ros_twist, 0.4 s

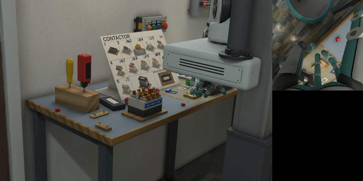R 313 -271 51, -1 17 -99, 99 -13 -4, 23, tips 0 -19 146, 113 -37 129, 11 16 146, -12 16 147, -110 -35 132. Base. Camera -520 1077 548, 64 -71 -30, -73 -68 4

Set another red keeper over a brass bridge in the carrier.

twist: {linear: {x: 0.048, y: 0.083, z: -0.003}, angular: {x: -0.17, y: 0.10, z: -0.34}}
gripper: {position: 0.023}
thumb: {thumb_x: 0.000, thumb_y: 0.000, thumb_z: 0.000}
index: {index_x: 0.000, index_y: 0.000, index_z: 0.000}
middle: {middle_x: 0.000, middle_y: 0.000, middle_z: 0.000}
ring: {ring_x: 0.000, ring_y: 0.000, ring_z: 0.000}
little: {little_x: 0.000, little_y: 0.000, little_z: 0.000}
cmd_vel: {linear: {x: 0.000, y: 0.000}, angular: {z: 0.000}}
